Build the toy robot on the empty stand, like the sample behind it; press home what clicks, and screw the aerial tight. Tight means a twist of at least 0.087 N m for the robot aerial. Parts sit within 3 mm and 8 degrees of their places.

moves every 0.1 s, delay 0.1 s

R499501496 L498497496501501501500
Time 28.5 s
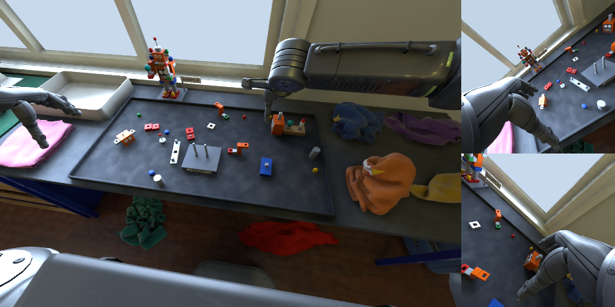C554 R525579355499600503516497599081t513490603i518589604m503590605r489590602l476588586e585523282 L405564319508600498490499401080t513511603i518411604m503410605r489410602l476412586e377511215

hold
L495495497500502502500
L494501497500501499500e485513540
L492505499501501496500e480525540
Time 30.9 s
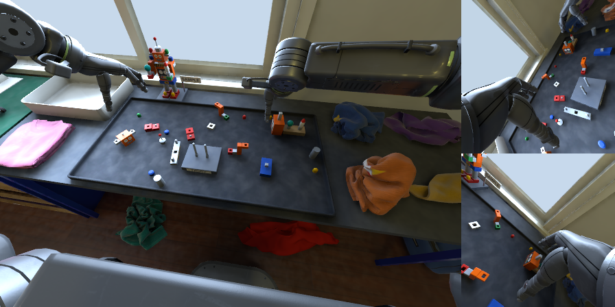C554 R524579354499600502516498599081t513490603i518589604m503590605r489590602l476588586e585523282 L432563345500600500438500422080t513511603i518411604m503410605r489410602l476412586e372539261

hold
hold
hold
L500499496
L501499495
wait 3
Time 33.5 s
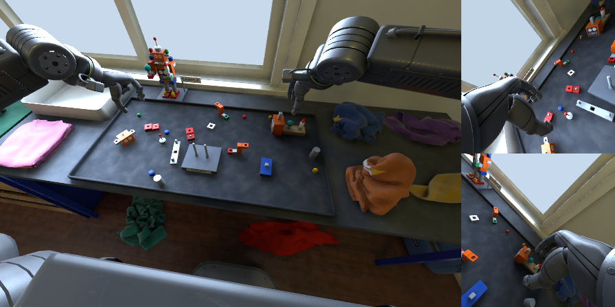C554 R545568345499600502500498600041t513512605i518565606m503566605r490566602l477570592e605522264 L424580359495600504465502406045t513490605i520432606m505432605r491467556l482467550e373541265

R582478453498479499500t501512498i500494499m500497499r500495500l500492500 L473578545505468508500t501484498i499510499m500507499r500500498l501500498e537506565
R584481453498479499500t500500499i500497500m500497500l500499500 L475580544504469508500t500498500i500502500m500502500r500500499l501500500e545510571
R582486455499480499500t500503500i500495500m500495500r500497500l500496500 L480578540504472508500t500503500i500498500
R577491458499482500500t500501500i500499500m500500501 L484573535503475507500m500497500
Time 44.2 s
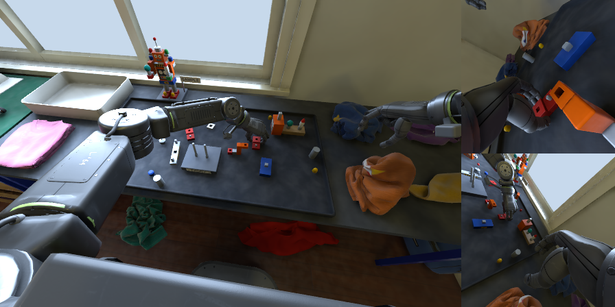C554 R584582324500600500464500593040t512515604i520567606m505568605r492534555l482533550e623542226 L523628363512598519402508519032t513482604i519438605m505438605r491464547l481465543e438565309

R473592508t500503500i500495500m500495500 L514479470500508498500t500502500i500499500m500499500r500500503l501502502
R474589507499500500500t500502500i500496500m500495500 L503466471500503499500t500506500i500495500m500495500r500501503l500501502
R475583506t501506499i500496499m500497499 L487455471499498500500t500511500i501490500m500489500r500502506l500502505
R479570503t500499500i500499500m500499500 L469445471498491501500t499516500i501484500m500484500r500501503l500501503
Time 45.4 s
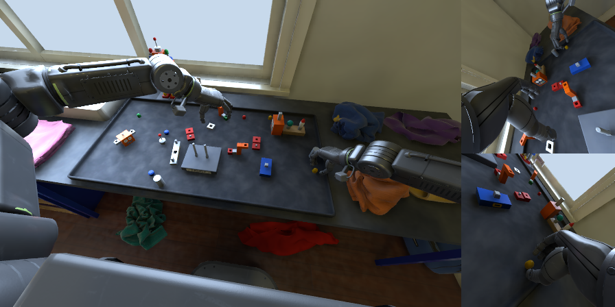C554 R572624329500600500464500593028t513519605i520560605m505560606r492534556l482533550e620550243 L479586355502599513406506467069t513502604i520420605m505420605r491466555l482467550e393536292

L423449477493475500500
L422451477493474500500
L421453477493474499500
R499502496 L424459478494475499500e483499474
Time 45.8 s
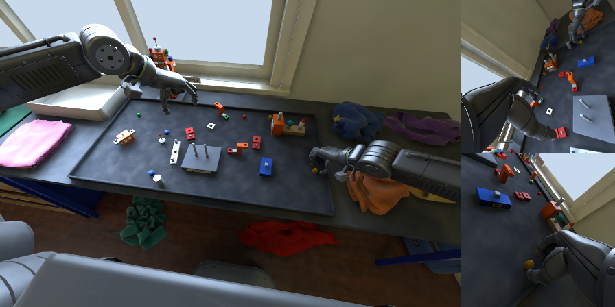C554 R572624329500600500464500593028t513519605i520560605m505560606r492534556l482533550e620550243 L456571350500600507418504442069t513502604i520420605m505420605r491466555l482467550e379535276

L428465481494477499500e488498479
L440476485495480499500e495499490
L454487488496485499500
L470496491497490499500
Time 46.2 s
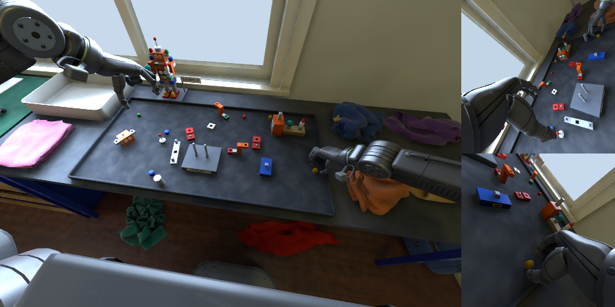C554 R572624329500600500464500593028t513519605i520560605m505560606r492534556l482533550e620550243 L436562346500600502433502425069t513502604i520420605m505420605r491466555l482467550e372537263

L482500494
L491501496499497500500
L495500497
L498500497
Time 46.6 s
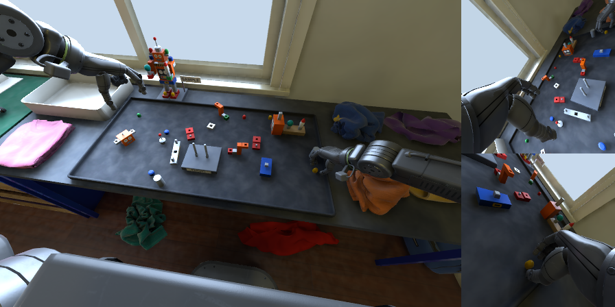C554 R572624329500600500464500593028t513519605i520560605m505560606r492534556l482533550e620550243 L432562345500600501437501422069t513502604i520420605m505420605r491466555l482467550e371539261

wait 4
L499499497
R499503497
hold
L499500497
hold
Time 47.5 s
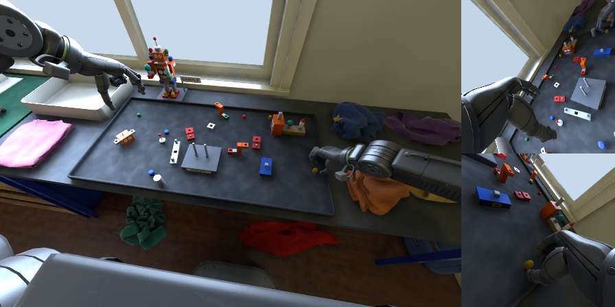C554 R572624329500600500464500593028t513519605i520560605m505560606r492534556l482533550e620550243 L431562345500600501438501422069t513502604i520420605m505420605r491466555l482467550e371539261

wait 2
R498505496
R498507496500501500500
R498509496
R498510496
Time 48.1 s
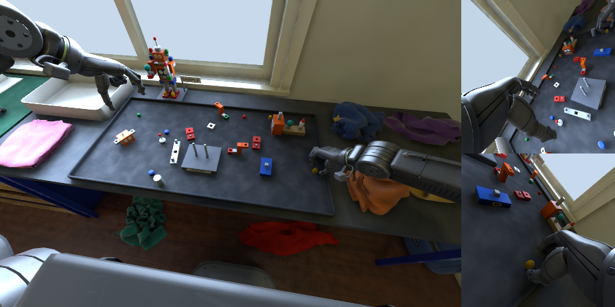C554 R572625329500600500465500594028t513519605i520560605m505560606r492534556l482533550e620551244 L431562344500600501438501422069t513502604i520420605m505420605r491466555l482467550e371539261

R498510496499500500500
R498510496
R499509496
R499509496
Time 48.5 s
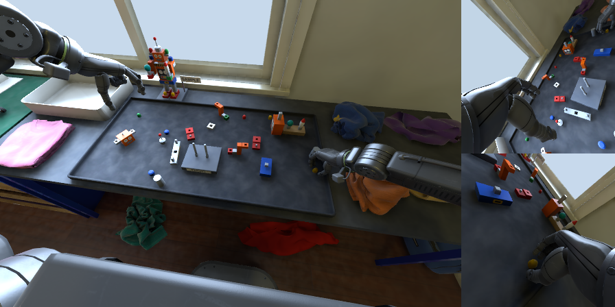C554 R572627329500600500465500594028t513519605i520560605m505560606r492534556l482533550e620552244 L431562344500600501438501422069t513502604i520420605m505420605r491466555l482467550e371539261

R499509496
R498509496
R498502496 L500501497500500500500
hold
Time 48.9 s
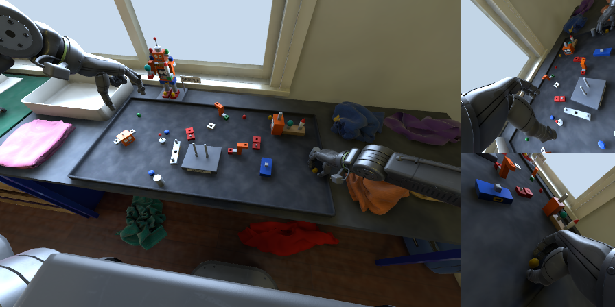C554 R572628330500600500465500594028t513519605i520560605m505560605r492534556l482533550e620552245 L431562345500600501438501422069t513502604i520420605m505420605r491466555l482467550e371539261

hold
Rt500501500m501500500
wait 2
R499503495
R499503495500500500500
R499504495t500503500i500498500m499497500
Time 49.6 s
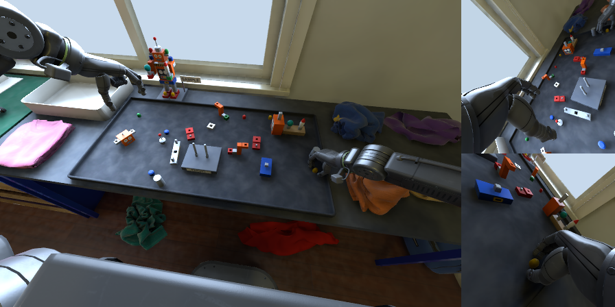C554 R572628330500600500465500594028t513519605i520560605m506559605r492534556l482533550e620552245 L432563344500600501438501422069t513502604i520420605m505420605r491466555l482467550e371539260

Rt500505500i500496500m499495500
Ri500496500
Rt500506500i500496500m500495500
Rt500506500i500496500m500495500
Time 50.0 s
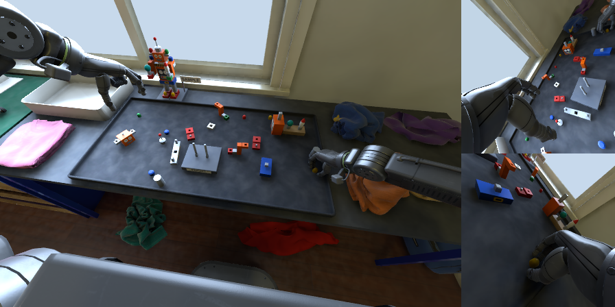C554 R572628330500600500465500594021t513522605i520556605m505555605r492534556l482533550e620552245 L432563345500600501438501422069t513502604i520420605m505420605r491466555l482467550e371539261

Rt500506500i500495500m500495500
Rt500507499i500495500m500495500
Rt500508499i500495500m500496500
Rt500504499i500498500m500499500
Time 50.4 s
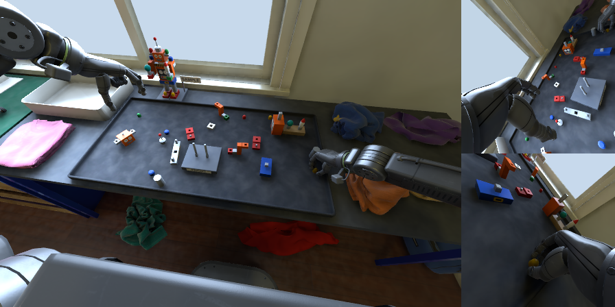C554 R572628330500600500465500594012t513525605i520550605m505549606r492534556l482533550e620552245 L432563345500600501438501422069t513502604i520420605m505420605r491466555l482467550e371539261

Rt500508498i499499499m500498498r500500499l500500499
Rt501513496i499496498m500495497r500500497l500500498
Rt501516495i499495498m500494497l501500498
Rl501501498
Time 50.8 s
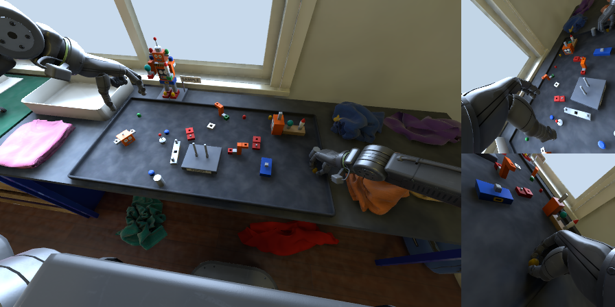C554 R572628330500600500465500594009t513527605i520550605m505549605r492534554l482533549e620552245 L432563345500600501438501422069t513502604i520420605m505420605r491466555l482467550e371539261

R497498497500499500500i499494498r500500498l501501498
R494492499500497500500m500494497r500500498
R483485504500490500500t501513496r500500498l500500498
R469481511500482500500t501511497i499495499m499494498r500500498l500500498
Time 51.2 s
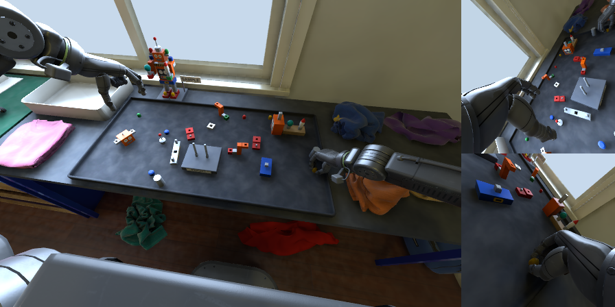C554 R571627330500600500464500593009t513528605i520550605m506549605r492534552l483534547e619551245 L432563344500600501438501422069t513502604i520420605m505420605r491466555l482467550e371539260

R453480520500473500500t501509497i499496499m499495498r500500498
R440481528500465499500r500500498l500500498
R429484533500459499500r500501498
R421486532500455499500t500510497i499495498l500501498
